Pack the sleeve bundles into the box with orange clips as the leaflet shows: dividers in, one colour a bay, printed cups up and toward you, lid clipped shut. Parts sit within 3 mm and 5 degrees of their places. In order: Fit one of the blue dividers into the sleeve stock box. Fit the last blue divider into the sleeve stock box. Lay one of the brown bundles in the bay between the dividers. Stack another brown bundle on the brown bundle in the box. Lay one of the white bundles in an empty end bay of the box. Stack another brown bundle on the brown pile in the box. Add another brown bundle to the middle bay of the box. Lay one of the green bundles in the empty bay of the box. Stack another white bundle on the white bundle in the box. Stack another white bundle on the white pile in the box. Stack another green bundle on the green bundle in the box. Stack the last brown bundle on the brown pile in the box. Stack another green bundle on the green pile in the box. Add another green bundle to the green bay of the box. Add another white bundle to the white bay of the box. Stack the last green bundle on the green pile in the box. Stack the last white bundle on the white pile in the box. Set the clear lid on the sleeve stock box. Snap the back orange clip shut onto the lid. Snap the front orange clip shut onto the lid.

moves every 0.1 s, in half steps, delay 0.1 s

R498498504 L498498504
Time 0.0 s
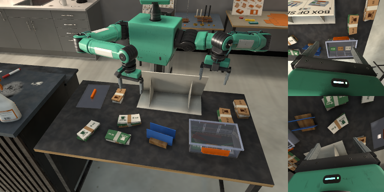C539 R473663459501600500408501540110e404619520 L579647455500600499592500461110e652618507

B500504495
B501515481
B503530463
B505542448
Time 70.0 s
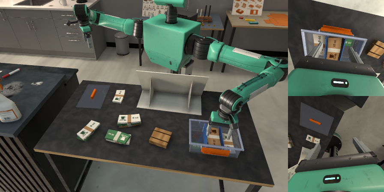C539 R397641564500600500455500589110e396624649 L580690402494599492402495519086e659634461

R501454503e498460495 L501452503e499460497
R501458503e499460497 L501456503e497460496
R501462503e499462497 L501462503e497462496
R502466501e498464499 L500464500e497464496
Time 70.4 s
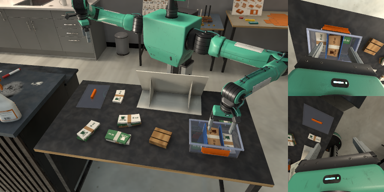C539 R397631564500600500455500589110e396616648 L580680402494599492402495519086e659625461

R502464501e498462499 L502464501e497462496
R501458503e499458497 L501456503e497458496
R503456504e500458500 L501456503e497456496
R503458504e500458500 L501458503e497458496
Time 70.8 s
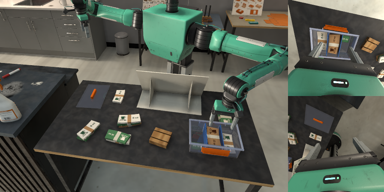C539 R397623564500600500455500589110e396608648 L580672402494599492402495519086e659617461

R501462503e498460499 L501460503e497460496
R499468502e499462502 L501466503e497458496
R501480503e501472503 L502480501e497468496
L501494503
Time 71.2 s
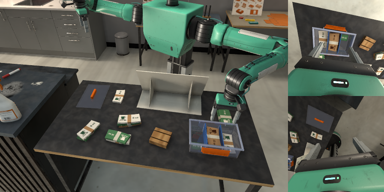C539 R397615564500600500455500589110e396599648 L580664402494599492402495519086e659608461

hold
hold
hold
R501498503
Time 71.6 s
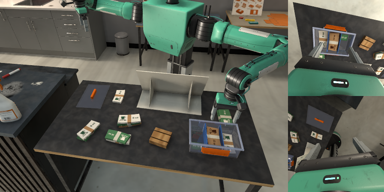C539 R397614564500600500455500589110e396597649 L580663402494599492402495519086e659606461

B501496500
B503485500
B507470500
B510457500
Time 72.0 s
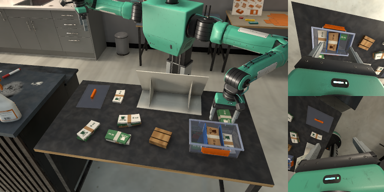C539 R396614565499600500455500589110e394597650 L579664403493599492402495519086e657606462

B511449500
B511447500
B511452500
B509463500
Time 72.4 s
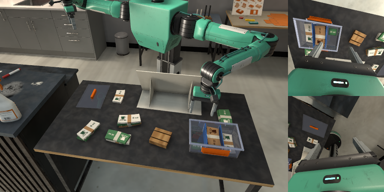C539 R372615577500600500456500590110e376598660 L555663415494599492402496519086e638606472

B505478500
hold
hold
hold
